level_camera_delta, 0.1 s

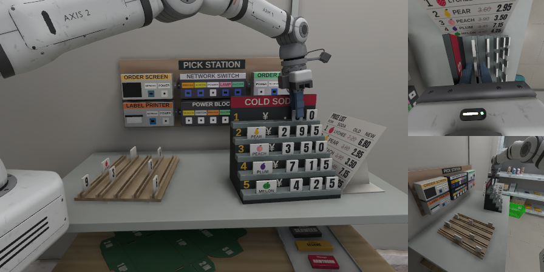R 272 130 789, 14 99 2, 10 0 -99, 19. Camera 337, 0 24 97, 100 1 0

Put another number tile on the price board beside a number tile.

R500498500
